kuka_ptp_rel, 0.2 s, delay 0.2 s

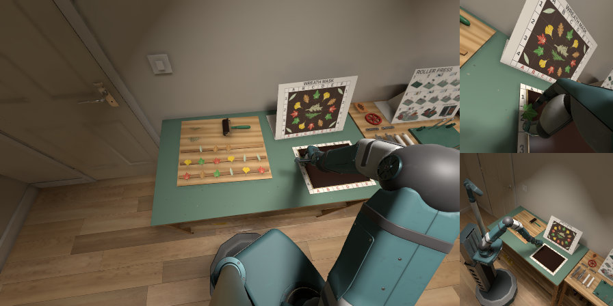R joints -38 42 112 -12 3, 493 355 57, -1 3 -100, 82 58 1, 18, tips 16 22 124, 15 68 125, 6 44 72. Torso joints 653. Base. Head 58 60. Camera -25 230 788, 27 42 -87, 85 -53 0

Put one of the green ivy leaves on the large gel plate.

PTP_REL {A1 5.44, A2 2.27, A3 -4.93, A4 2.88, A5 1.70}
GRIP(16.1)
